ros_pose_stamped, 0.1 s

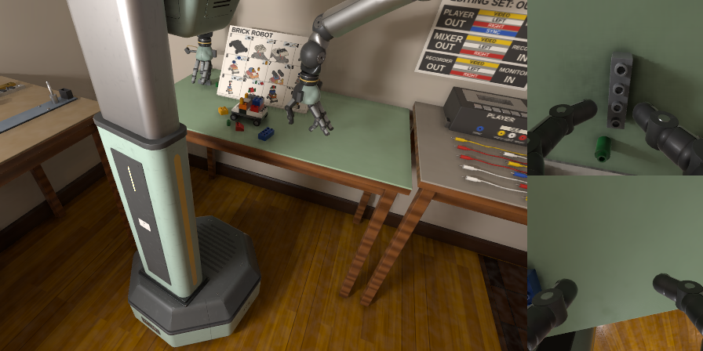R 342 -243 815, 0 0 -100, -1 -100 0, 60, tips 0 -39 145, 23 99 132, 0 38 146, -23 103 129. L 538 353 773, -4 -2 -100, 94 33 -5, 28, tips 0 23 145, 23 -103 129, 0 -22 147, -23 -103 129. Base. Camera -510 -574 1299, 68 37 -63, 52 -85 7
right_pose: {position: {x: 0.3420, y: -0.2432, z: 0.8150}, orientation: {x: -1.000, y: 0.007, z: -0.002, w: 0.000}}
right_gripper: {position: 0.0595}
right_thumb: {thumb_x: 0.0000, thumb_y: -0.0395, thumb_z: 0.1450}
right_index: {index_x: 0.0230, index_y: 0.0993, index_z: 0.1321}
right_middle: {middle_x: 0.0000, middle_y: 0.0377, middle_z: 0.1464}
right_ring: {ring_x: -0.0230, ring_y: 0.1026, ring_z: 0.1292}
left_pose: {position: {x: 0.5384, y: 0.3535, z: 0.7728}, orientation: {x: -0.578, y: -0.816, z: 0.020, w: 0.012}}
left_gripper: {position: 0.0276}
left_thumb: {thumb_x: 0.0000, thumb_y: 0.0235, thumb_z: 0.1449}
left_index: {index_x: 0.0230, index_y: -0.1026, index_z: 0.1291}
left_middle: {middle_x: 0.0000, middle_y: -0.0219, middle_z: 0.1467}
left_ring: {ring_x: -0.0230, ring_y: -0.1026, ring_z: 0.1292}
base: {forward: 0.0000, left: 0.0000, turn_left: 0.000}

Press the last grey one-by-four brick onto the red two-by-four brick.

right_pose: {position: {x: 0.3417, y: -0.2432, z: 0.8151}, orientation: {x: -1.000, y: 0.007, z: -0.002, w: 0.001}}
right_gripper: {position: 0.0598}
right_thumb: {thumb_x: 0.0000, thumb_y: -0.0398, thumb_z: 0.1446}
right_index: {index_x: 0.0230, index_y: 0.1031, index_z: 0.1283}
right_middle: {middle_x: 0.0000, middle_y: 0.0378, middle_z: 0.1463}
right_ring: {ring_x: -0.0230, ring_y: 0.1017, ring_z: 0.1296}
left_pose: {position: {x: 0.5386, y: 0.3537, z: 0.7637}, orientation: {x: -0.578, y: -0.816, z: 0.019, w: 0.010}}
left_gripper: {position: 0.0191}
left_thumb: {thumb_x: 0.0000, thumb_y: 0.0185, thumb_z: 0.1449}
left_index: {index_x: 0.0230, index_y: -0.1023, index_z: 0.1298}
left_middle: {middle_x: 0.0000, middle_y: -0.0169, middle_z: 0.1467}
left_ring: {ring_x: -0.0230, ring_y: -0.1020, ring_z: 0.1292}
base: {forward: 0.0001, left: -0.0001, turn_left: 0.000}
